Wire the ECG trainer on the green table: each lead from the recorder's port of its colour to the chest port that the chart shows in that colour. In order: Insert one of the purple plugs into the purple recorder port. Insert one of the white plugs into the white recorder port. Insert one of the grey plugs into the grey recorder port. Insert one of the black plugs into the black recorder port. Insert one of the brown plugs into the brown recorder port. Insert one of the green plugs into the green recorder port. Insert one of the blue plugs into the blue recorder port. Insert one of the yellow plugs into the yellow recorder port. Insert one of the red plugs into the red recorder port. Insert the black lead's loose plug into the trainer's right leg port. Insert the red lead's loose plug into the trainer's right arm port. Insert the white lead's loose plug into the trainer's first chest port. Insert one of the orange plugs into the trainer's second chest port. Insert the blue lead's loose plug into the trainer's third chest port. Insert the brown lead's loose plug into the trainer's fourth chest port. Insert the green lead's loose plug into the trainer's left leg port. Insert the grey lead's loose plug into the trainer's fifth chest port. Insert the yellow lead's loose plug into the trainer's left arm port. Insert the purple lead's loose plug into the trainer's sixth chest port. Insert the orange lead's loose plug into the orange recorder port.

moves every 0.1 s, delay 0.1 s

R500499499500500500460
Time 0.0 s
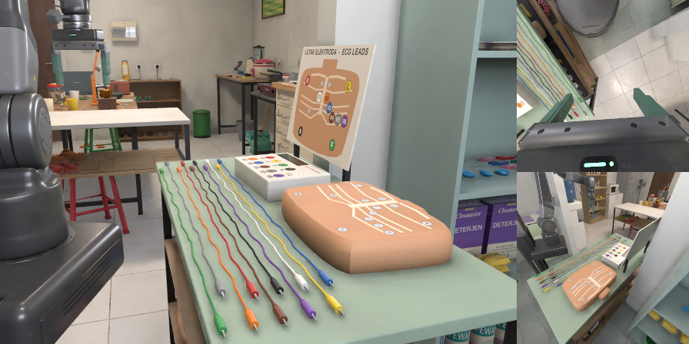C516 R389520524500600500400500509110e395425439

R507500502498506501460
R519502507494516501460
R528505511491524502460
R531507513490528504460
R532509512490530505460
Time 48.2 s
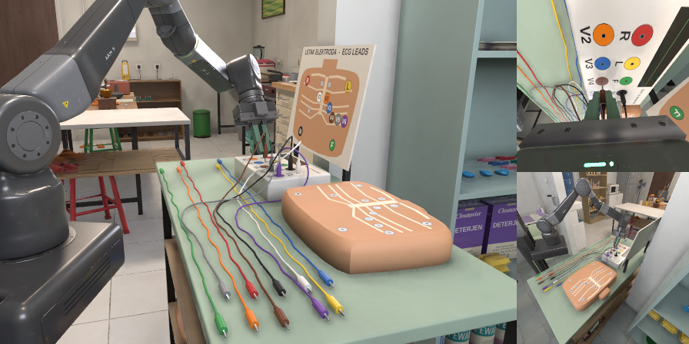C516 R502563526523587455589500546010e441465490

R498503499
R498507499
R499508499
R499507500
R499509499
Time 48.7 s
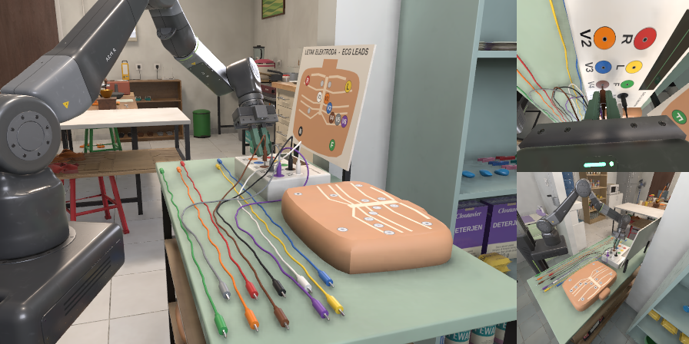C516 R502565526523587455589500546010e441466490

R499511499
R499511499
R499510499
R499508499
R499506499
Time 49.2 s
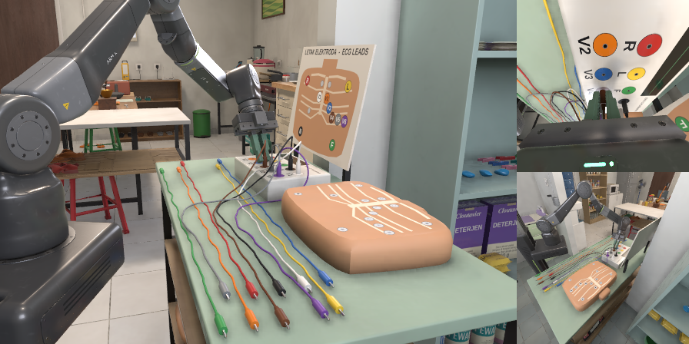C516 R502569526523586455589500546010e441468492

R499502499
R499498499
R499497499
hold
hold
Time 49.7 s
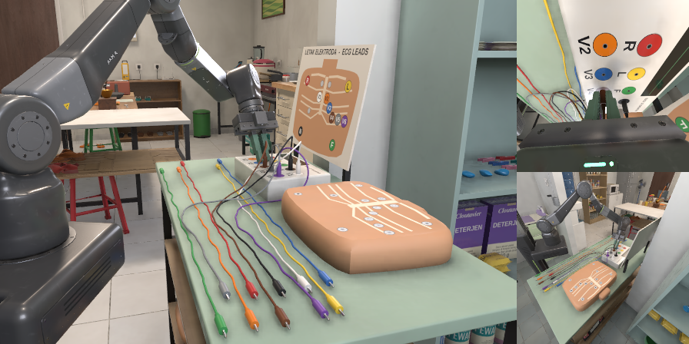C516 R502569526523586455589500546010e441468492

R499497499500500500514
R499497499500500500508
hold
hold
hold
hold
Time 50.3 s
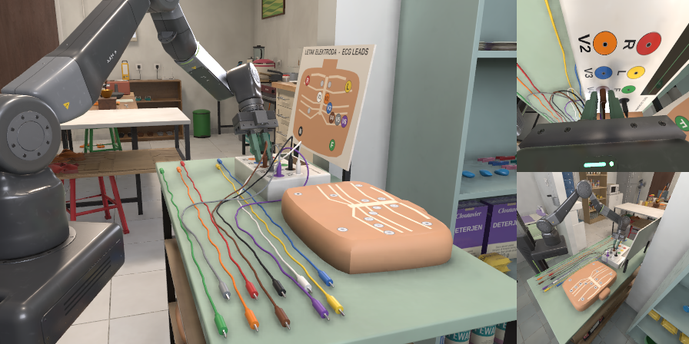C516 R502568526523587456589500546018e441467491

hold
hold
hold
R495488505
R491476511501500500500
R486469514507500503500
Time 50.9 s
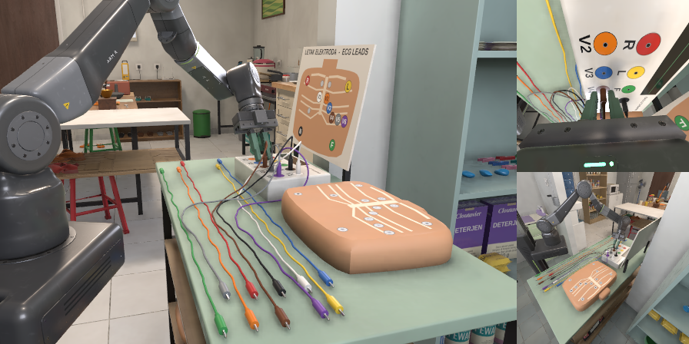C516 R502567527523587455589500546018e441467491

R482470514515500508500
R478473512523500511500
R473478510527501513496
R467485509529501515500
R462492508530501515500
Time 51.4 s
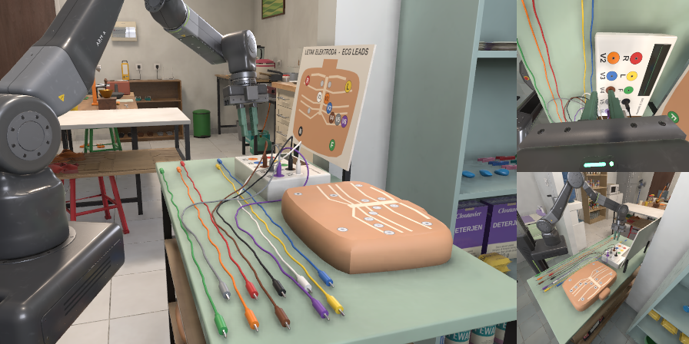C516 R491552534508599485589499545018e435451479

R457498508530502515500
R453501508530502515500
R449504509531502514500
R447506509530503514500
R446509509527503513500
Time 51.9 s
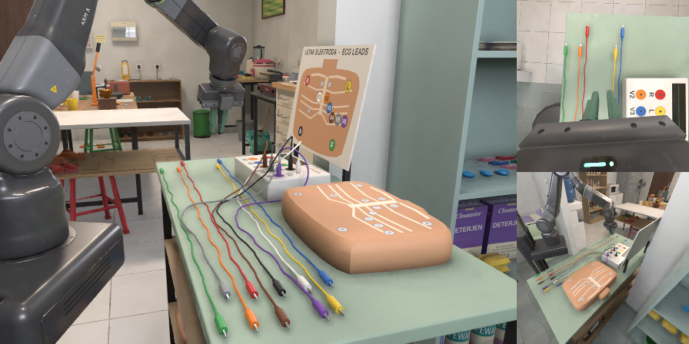C516 R467551539481590540590500543014e431438462

R445512510525503511500
R446520512523504509500
R450528513519505508500
R461533513514505506500
R473534511510504504500
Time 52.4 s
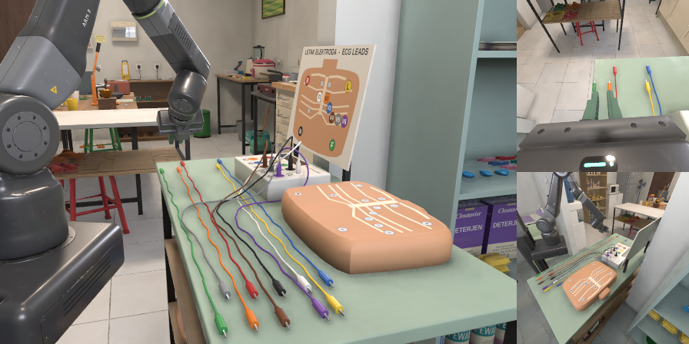C516 R438561546471559576594500535014e433441466

R484532508506502502500
R491529506503501501500
R495519503
R497507500
R499501499
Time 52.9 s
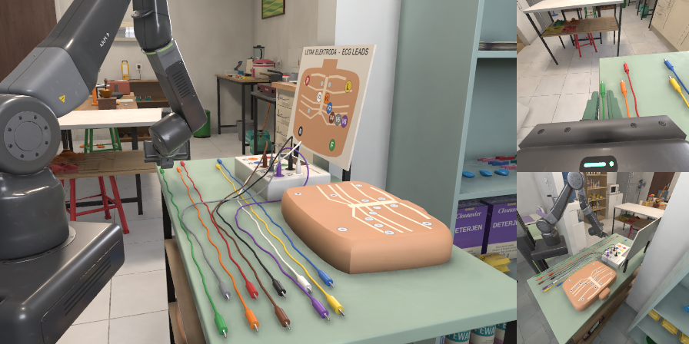C516 R430576550473550582595500531014e440455480

hold
hold
hold
R495502509
R492504518
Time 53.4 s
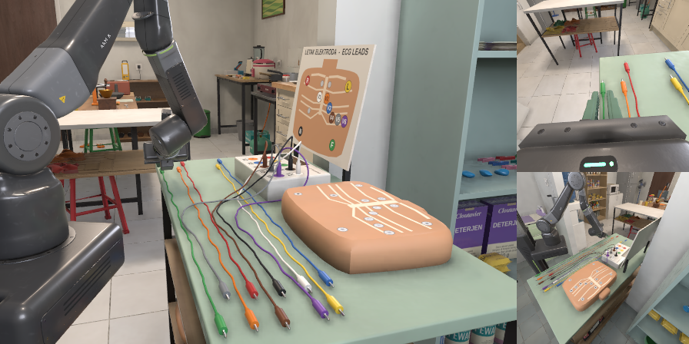C516 R430577551473550582595500531014e441455481

R492506519
R494507514
R496508509
R498508506
R498508503
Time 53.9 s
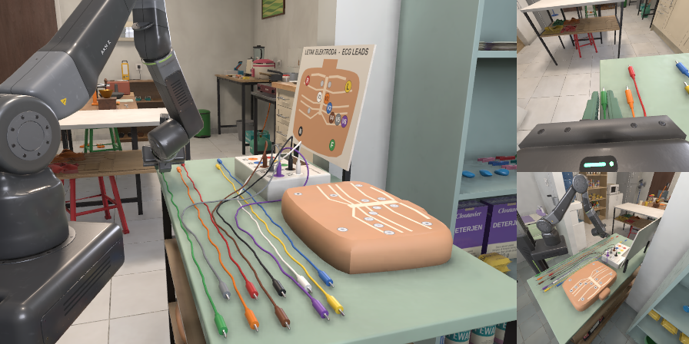C516 R427581559473550582595500531014e438460487

R498507501500500500486
hold
hold
hold
hold
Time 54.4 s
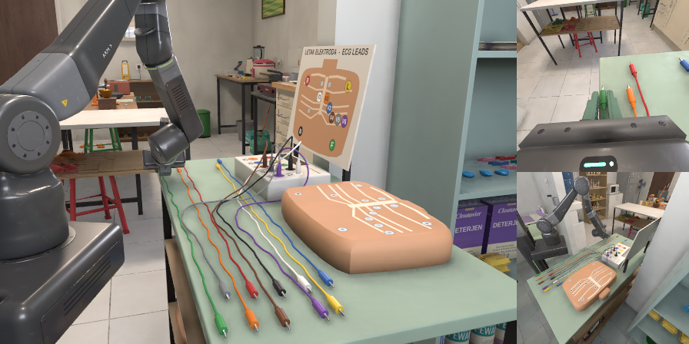C516 R426584560473550582595500531011e439462489

hold
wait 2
R501490496
R502480493
R503472490499496499500
R505467488497491499500
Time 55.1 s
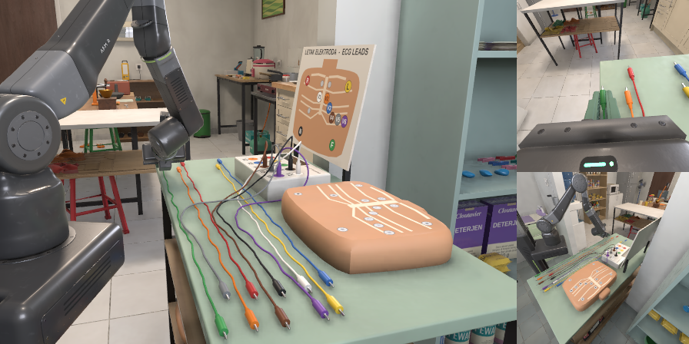C516 R427578558472550582595500532010e438459486

R507462485495488498500
R509460483494488497500
R513465482493489496500
R517474484494490496500
R512486491496494498500
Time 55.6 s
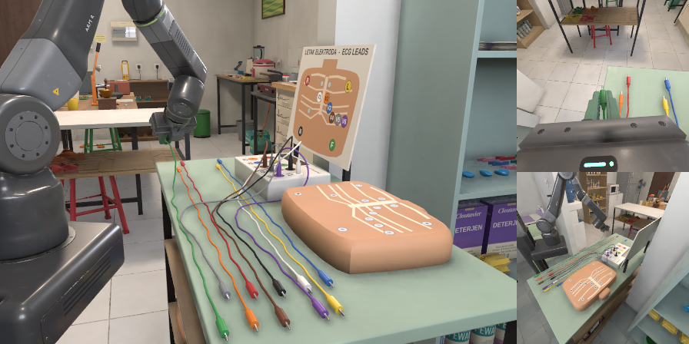C516 R433559550459559569586500551010e432443470

R504495497
hold
hold
hold
hold
R516492493496495497500
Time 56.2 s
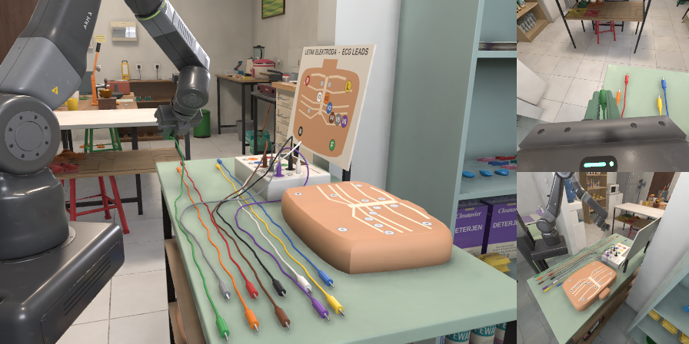C516 R435557549457561566584500554010e431441467

R535486486491490493500
R549484483487488490500
R556487484484487487500
R559489485482488483500
R559490485481489480500
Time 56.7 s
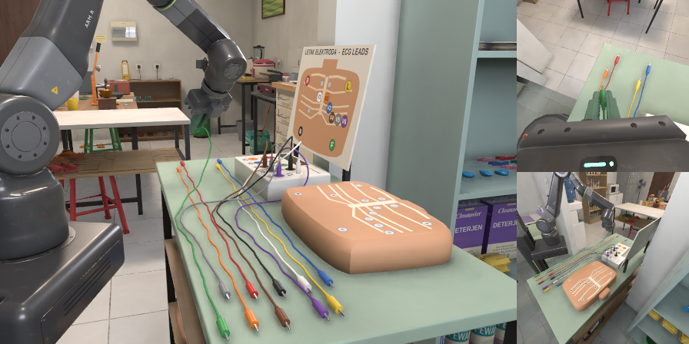C516 R458550542459580543572500569010e434440464

R556491487480490478500
R553493488480492477500
R548496490480493476500
R545498490481494475500
R541501491482495475500
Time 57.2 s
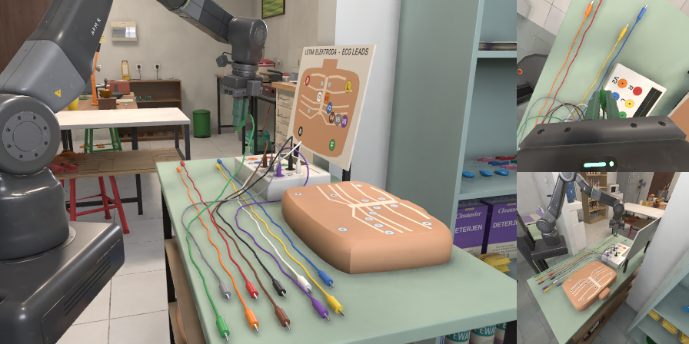C516 R488547536493600505560500580010e437445470

R538505491482496474500
R535509492482497473500
R532514494483497475500
R528520494489498483500
R523525494495499491500
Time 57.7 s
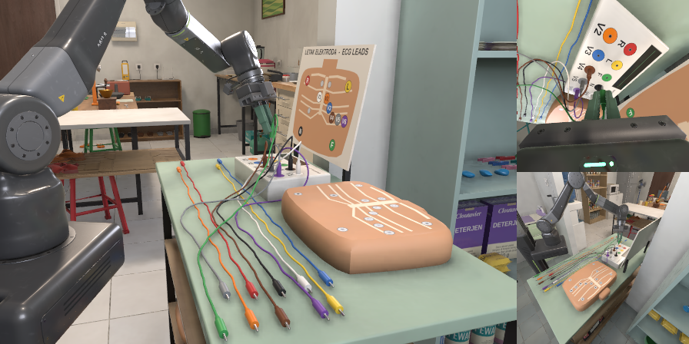C516 R508552532537589475555501584010e437454481

R516525494498499496500
R508522496
R502513498
hold
hold
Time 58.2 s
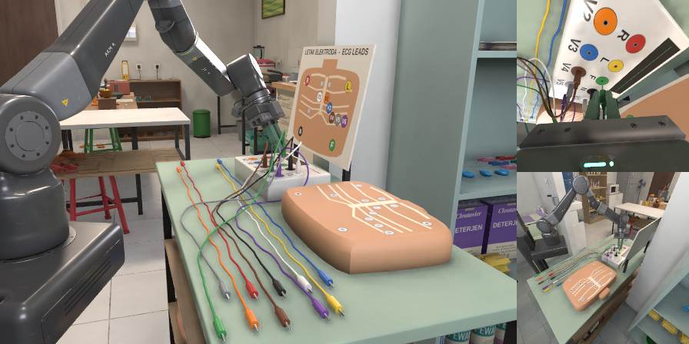C516 R514563530542587473554500584010e442461486

hold
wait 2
R499503500
R499507500
R499508500
R499508499
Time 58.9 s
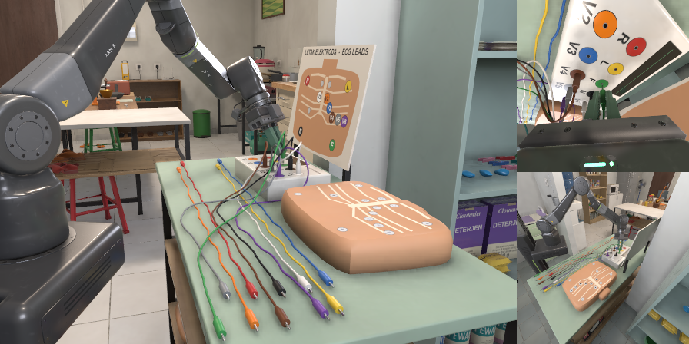C516 R514565531542587473554500584010e442462487

R499510499
R499512499
R499511500
R499510500
R499508499
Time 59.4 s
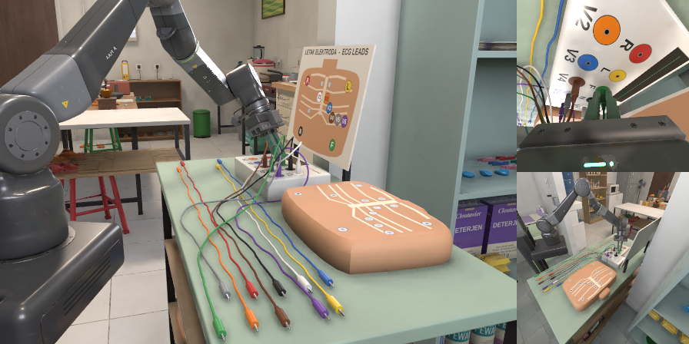C516 R514569530543586472554500584010e443465489

hold
R499502499
R499498499
R499497499
hold
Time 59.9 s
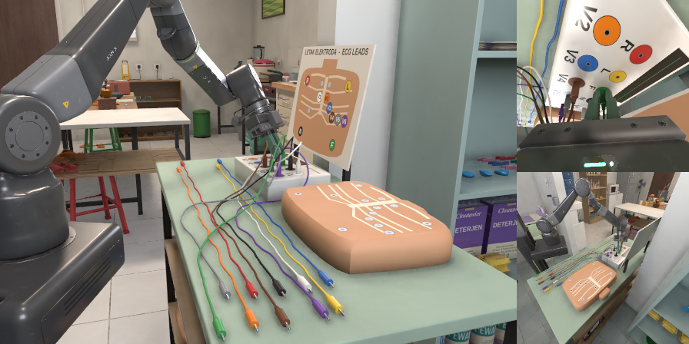C516 R514569530542586473554500584010e443465489

hold
R499497500500500500515
R499497500500500500508
hold
hold
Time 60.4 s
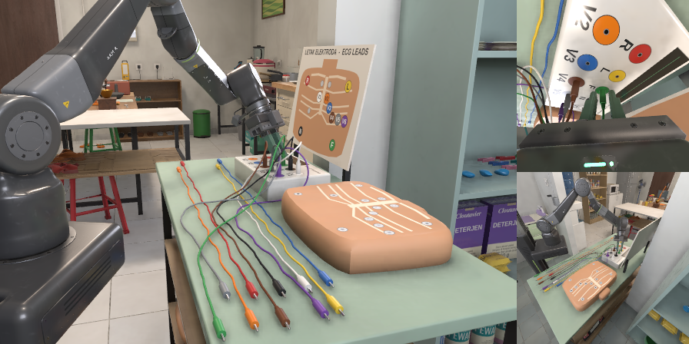C516 R514569530542587473554500584025e443464488

R499500499
hold
hold
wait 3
R493487503
R487475508501501501500
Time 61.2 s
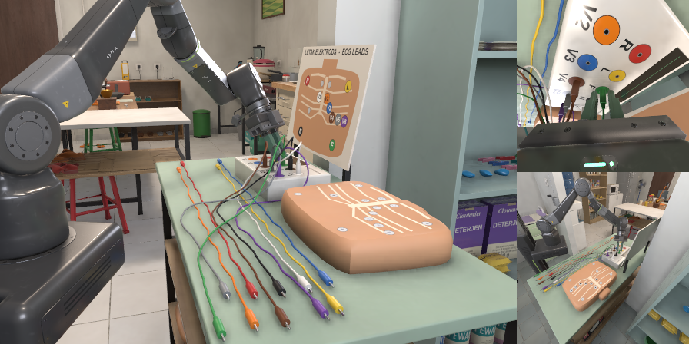C516 R514569530542587473554500584018e443464488

R481467514505504506500
R477466519509507512500
R473470525514510517500
R470478530518513521496
R468489535520514523500
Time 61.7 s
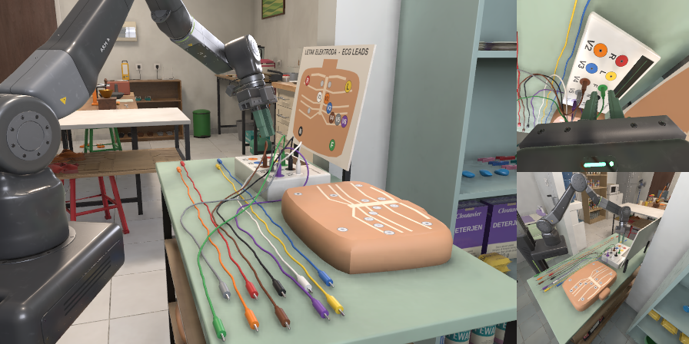C516 R503553539525595481562499578018e438458484

R467498537521514522500
R466505537523514520506
R467508537525514519500
R468511537526514518500
R469516536526514517500
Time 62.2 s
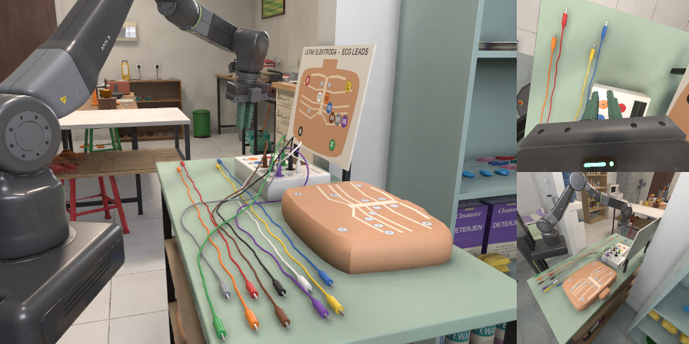C516 R486553559486597520581499559014e440456482

R471523533527514515500
R475528530528514514500
R482532524526514511500
R489533517523512509500
R493530511515508505500
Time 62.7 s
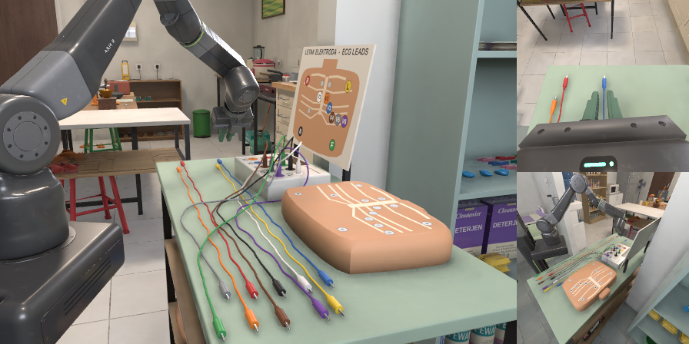C516 R471566577474569568593500536014e444460484

R497526507507504502500
R497516503
hold
hold
hold
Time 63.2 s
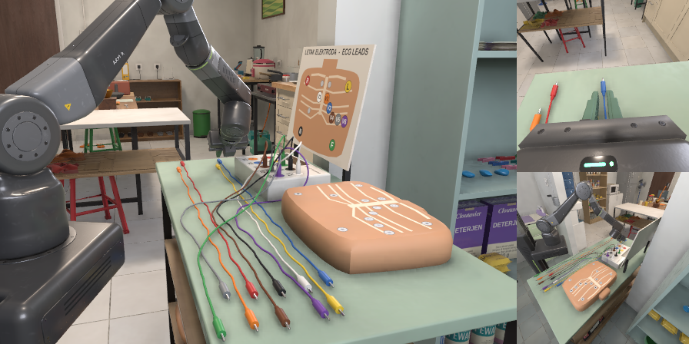C516 R469577581476557578596500530014e449468488

hold
R497502510
R494505519
R493507519
R495507514
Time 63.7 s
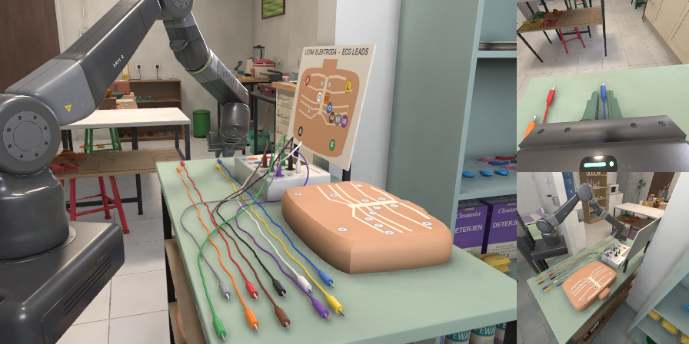C516 R468579586476557578596500530014e448471491

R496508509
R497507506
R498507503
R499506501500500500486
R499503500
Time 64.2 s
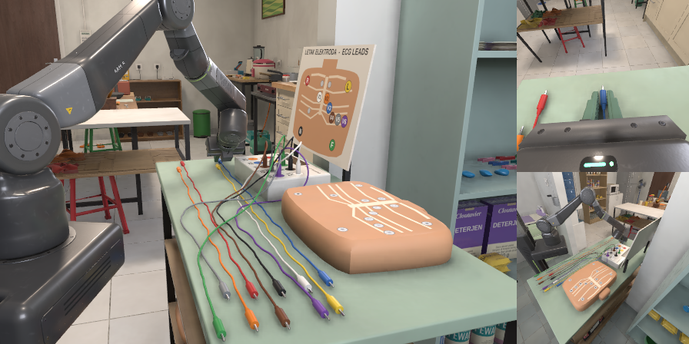C516 R467583591476557578596500530014e448476494

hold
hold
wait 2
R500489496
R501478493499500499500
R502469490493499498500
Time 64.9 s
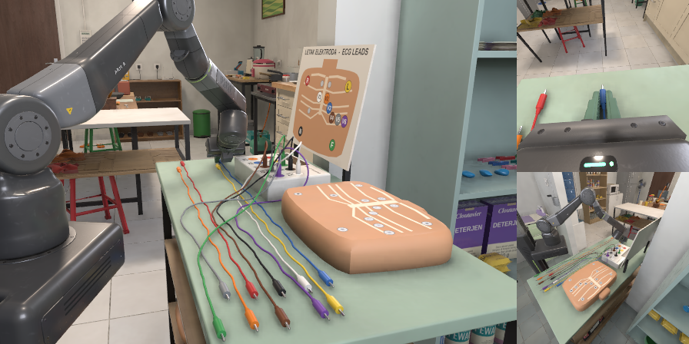C516 R467583590476557578596500530011e448475494

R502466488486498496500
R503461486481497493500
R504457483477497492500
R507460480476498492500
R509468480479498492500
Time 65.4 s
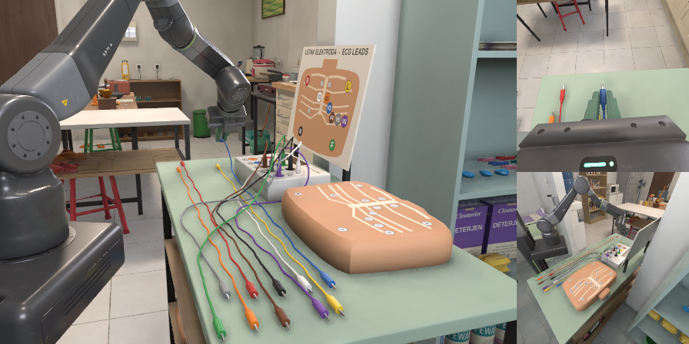C516 R469563583478578559594501534011e438460487

R506482487487499495500
R502494494
hold
hold
hold
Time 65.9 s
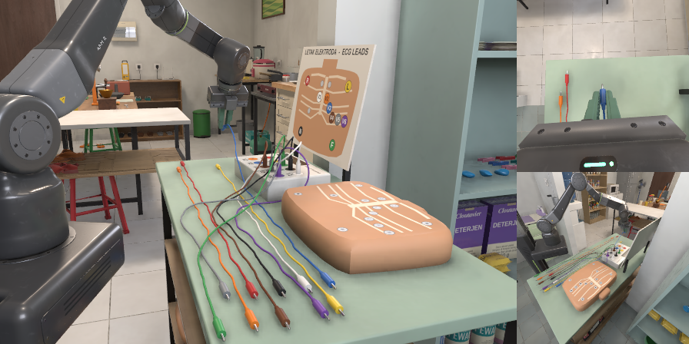C516 R472555578484590542594500535011e434457486

hold
R509489483487498495500
R519481465475497490500
R524480458470497488500
R526485457469497487500
R527491457469497487500
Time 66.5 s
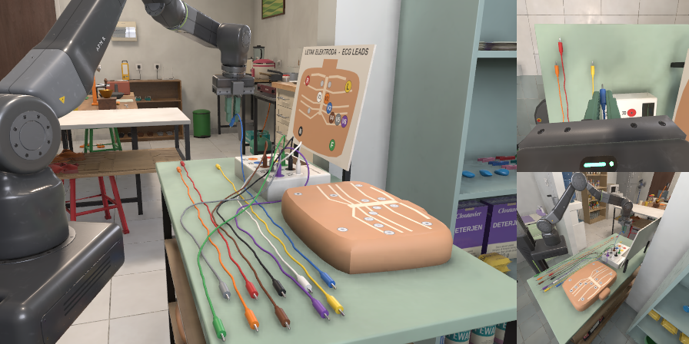C516 R480548564497600508592500539011e433457486

R526496456468496486500
R526503457468496486500
R524511460470497486500
R520521467478498489500
R514529474487498493500
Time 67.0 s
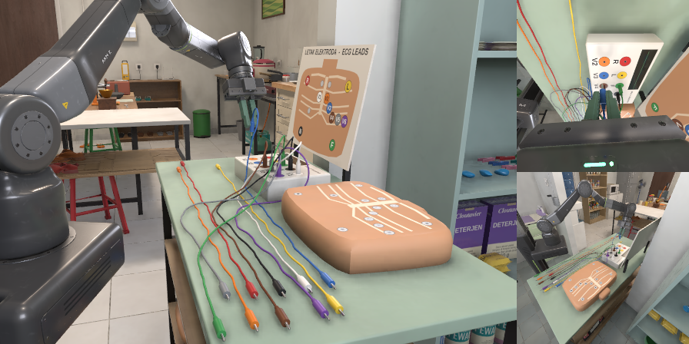C516 R495550542522587455590500544011e435467494

R508530483494499497500
R503526492
R501515496
R500504498
hold
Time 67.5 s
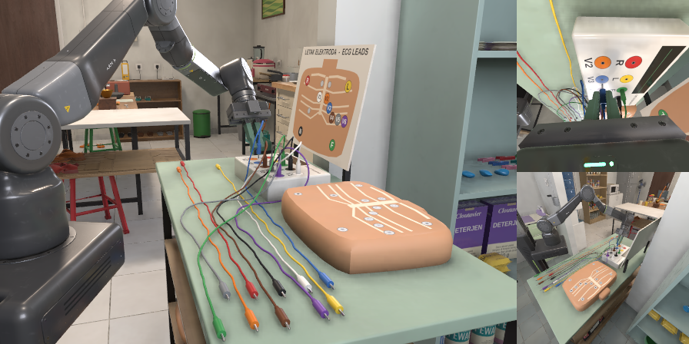C516 R498563536526582449589500545011e438473498

hold
hold
hold
hold
hold
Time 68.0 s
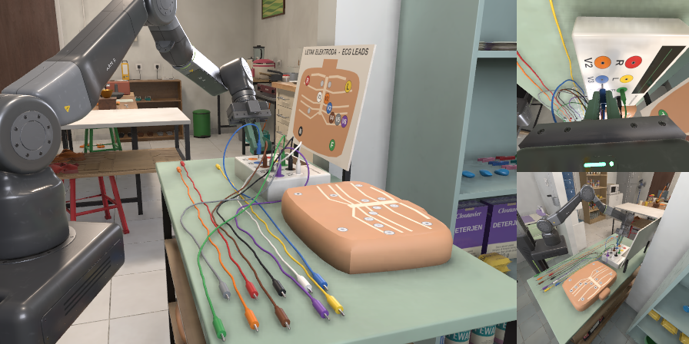C516 R498563536526582449589500545011e438473498

hold
R499503500
R498506500
R498508500
R499508499
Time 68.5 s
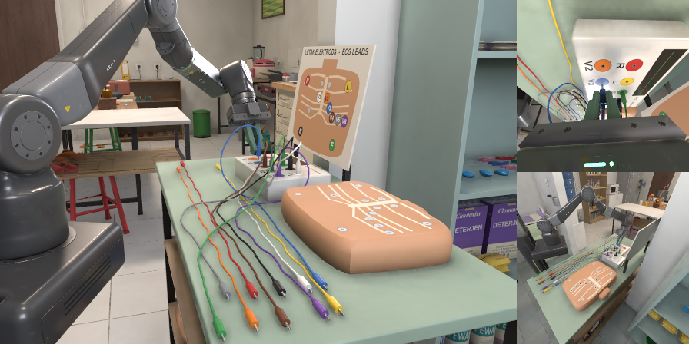C516 R498565537526582449589500545011e438474498

R499509499
R499513499
R500516499
R500518499
R500518498
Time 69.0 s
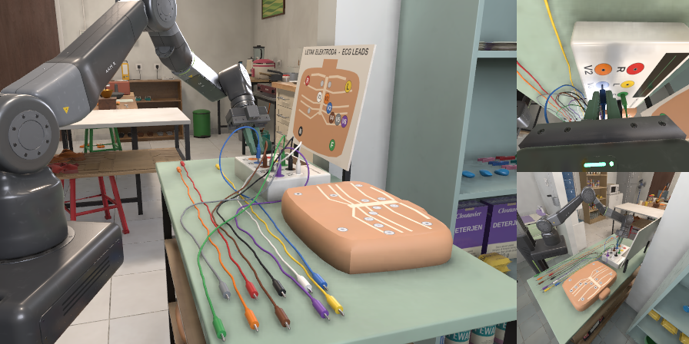C516 R498566537527581448589499545011e438477500

R499515498
R499509499
R499505499
R499503499
hold
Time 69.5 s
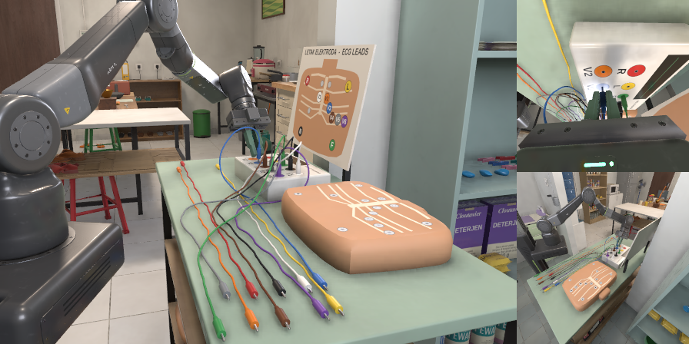C516 R498567536527581448589500545011e438477500

hold
R499499500
R499496500
R498495500
hold
hold
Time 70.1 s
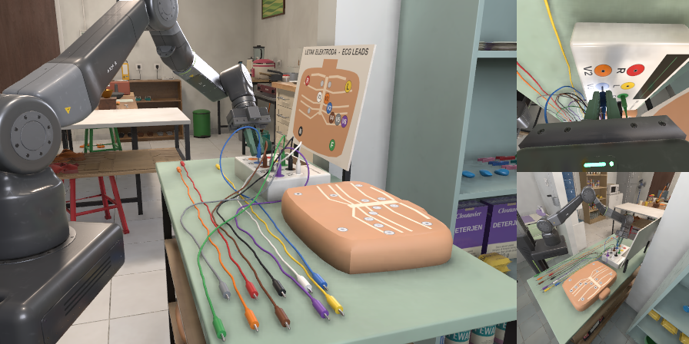C516 R498567537526582449589500546011e438476499

hold
R500499499495500498500
R500499498491500495500
R500500499493500496500
R499500499
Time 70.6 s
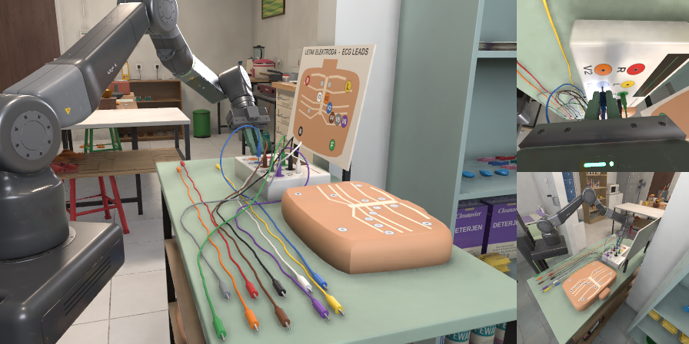C516 R498566536529577443589500545011e438478501

R499502499
R499504499
R499506500
R499506499
hold
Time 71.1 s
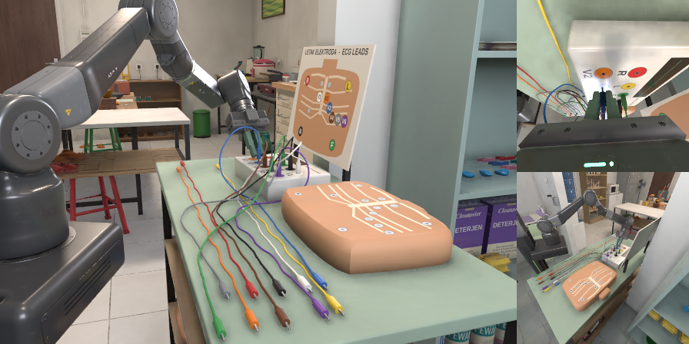C516 R498568536530576442589500545011e438481502

R499502499
hold
hold
R500501499501500500514
R500501499501500500507
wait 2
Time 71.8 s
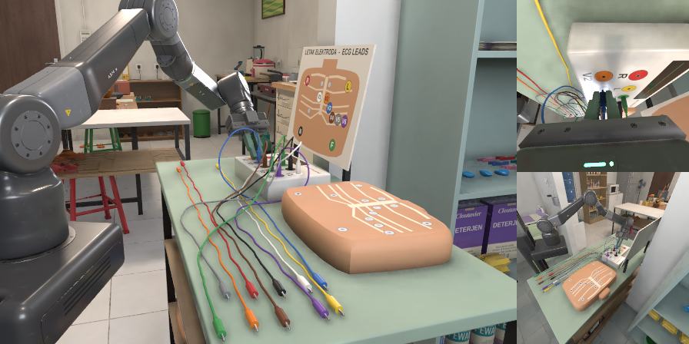C516 R498569536530576442589500545011e438481502

R499499499
hold
hold
hold
R499495499
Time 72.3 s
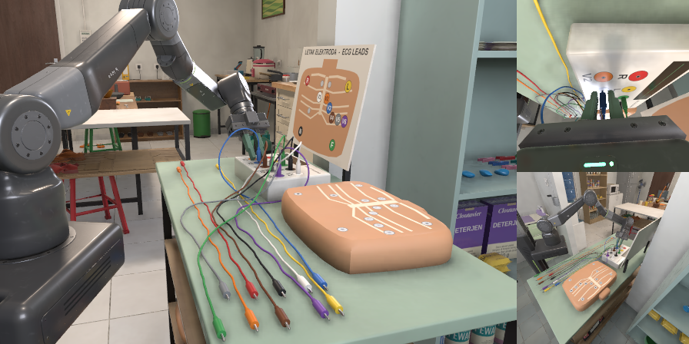C516 R498569536530576442589500545018e438481502

R498492499
R498494499
R499498499500500500482
hold
hold
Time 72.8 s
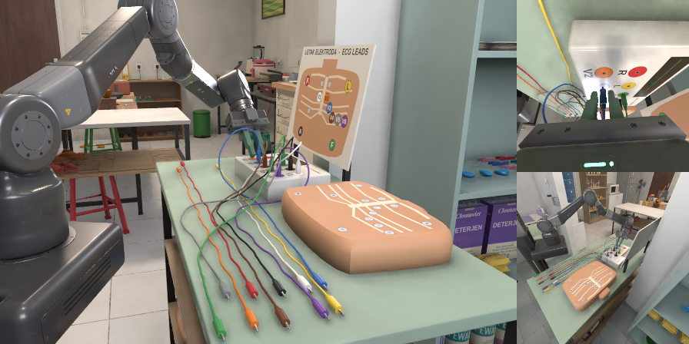C516 R498567536530576442589500545018e438480502

hold
hold
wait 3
R499503500
R499506499
R499509499
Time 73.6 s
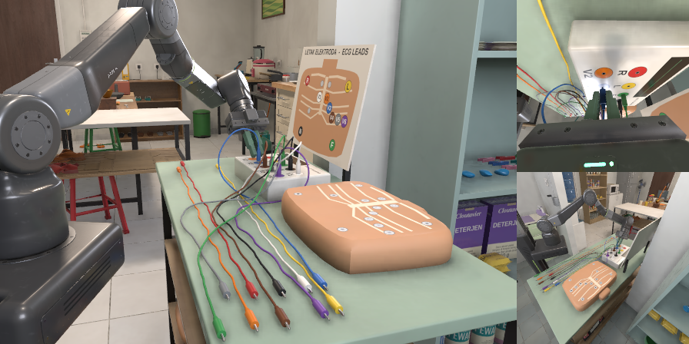C516 R498568536530576442589500545011e438480502

R499510499
R499508499
hold
R499502499
R499498499
R499497499501500501500
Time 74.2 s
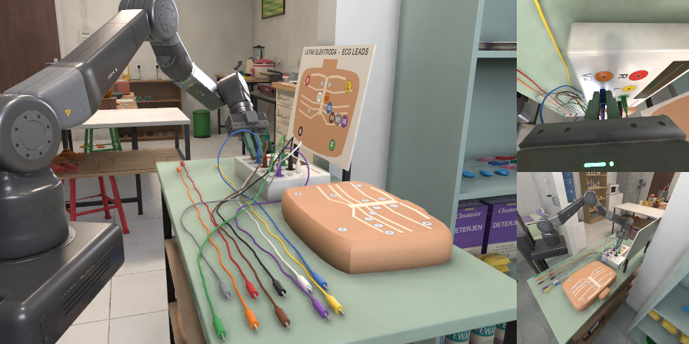C516 R498569536530575442589500545011e438481502

hold
hold
hold
hold
R498495499
hold
